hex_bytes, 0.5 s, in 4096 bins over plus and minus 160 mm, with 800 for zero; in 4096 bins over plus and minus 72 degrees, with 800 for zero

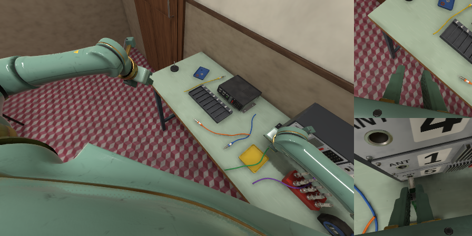R 444 572 217, 43 85 30, 58 0 -82, 10. L -123 387 412, 24 83 51, 90 0 -43, 27. Base. Camera 1431, 0 86 52, 100 0 0

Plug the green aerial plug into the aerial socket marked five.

88080584D800800800FFE800800800800800800C0C800800800
